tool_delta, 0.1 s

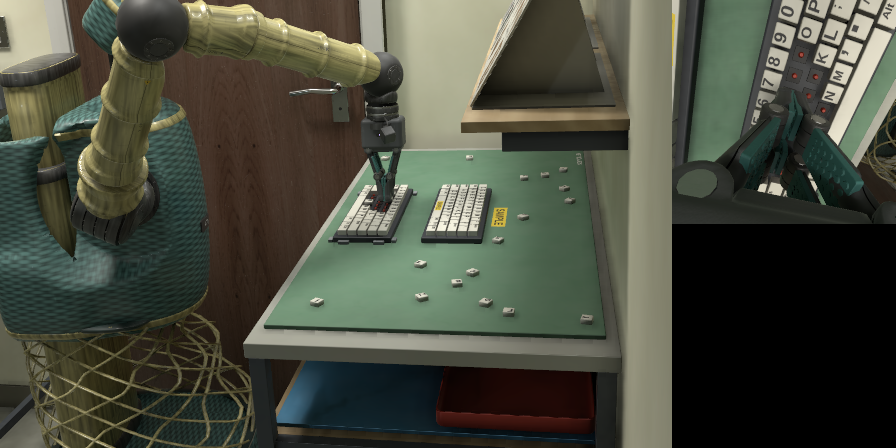R 61 546 1757, -1 100 -7, -98 0 21, 0. Base. Camera 600, -2 33 94, 100 7 0

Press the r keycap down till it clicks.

R500500510
